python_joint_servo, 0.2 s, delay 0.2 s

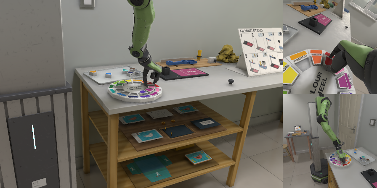R joints -47 49 74 -34 132, 95 -610 43, 15 2 -99, -8 -100 -3, 17, tips 16 24 124, 15 68 125, 6 45 62, -10 43 56. Torso joints 888. Base. Camera -940 90 488, 78 -49 -38, -51 -86 6
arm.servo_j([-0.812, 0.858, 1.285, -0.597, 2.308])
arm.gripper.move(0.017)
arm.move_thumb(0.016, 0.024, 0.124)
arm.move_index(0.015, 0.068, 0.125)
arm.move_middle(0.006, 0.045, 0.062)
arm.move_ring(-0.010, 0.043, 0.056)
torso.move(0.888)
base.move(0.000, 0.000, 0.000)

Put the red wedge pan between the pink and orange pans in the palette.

arm.servo_j([-0.793, 0.846, 1.264, -0.589, 2.289])
arm.gripper.move(0.021)
arm.move_thumb(0.015, 0.021, 0.124)
arm.move_index(0.015, 0.071, 0.125)
